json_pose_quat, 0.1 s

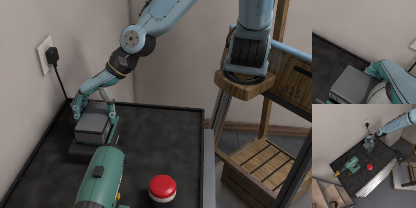R 794 -101 85, 21 23 -95, 76 -65 1, 70, tips 16 2 125, 21 88 125, 4 87 125, -13 86 122, -28 85 109. Camera 1039 497 610, -48 -63 -61, -80 60 0
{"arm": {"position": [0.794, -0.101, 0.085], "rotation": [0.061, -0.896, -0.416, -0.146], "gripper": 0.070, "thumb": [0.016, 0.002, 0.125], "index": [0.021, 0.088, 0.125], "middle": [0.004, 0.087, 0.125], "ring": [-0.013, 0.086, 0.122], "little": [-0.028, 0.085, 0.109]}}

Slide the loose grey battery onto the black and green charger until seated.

{"arm": {"position": [0.793, -0.100, 0.075], "rotation": [0.061, -0.896, -0.416, -0.144], "gripper": 0.056, "thumb": [0.015, 0.034, 0.122], "index": [0.021, 0.071, 0.124], "middle": [0.004, 0.077, 0.124], "ring": [-0.012, 0.082, 0.122], "little": [-0.027, 0.083, 0.110]}}
